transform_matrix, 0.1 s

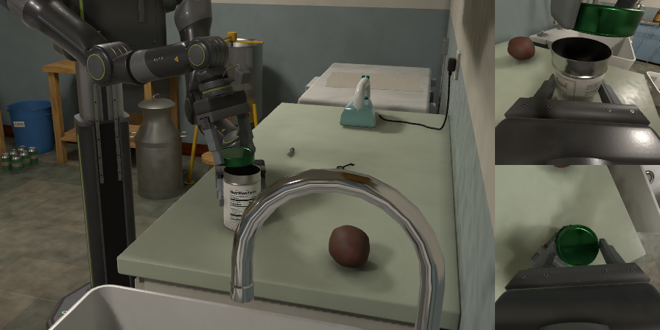R 702 68 164, 32 12 -94, 35 -94 0, 84. L 706 84 59, 88 -41 -24, -42 -91 0, 76. Camera 1731 -451 549, -83 44 -34, 47 88 0
right matrix: 0.881 0.346 0.323 0.702 0.324 -0.938 0.122 0.068 0.345 -0.003 -0.939 0.164; gripper: 0.084
left matrix: 0.218 -0.423 0.880 0.706 -0.101 -0.906 -0.410 0.084 0.971 0.000 -0.241 0.059; gripper: 0.076

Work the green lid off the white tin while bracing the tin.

right matrix: 0.881 0.346 0.321 0.701 0.324 -0.938 0.122 0.025 0.344 -0.004 -0.939 0.169; gripper: 0.070
left matrix: 0.218 -0.422 0.880 0.706 -0.101 -0.906 -0.410 0.083 0.971 0.000 -0.240 0.059; gripper: 0.063
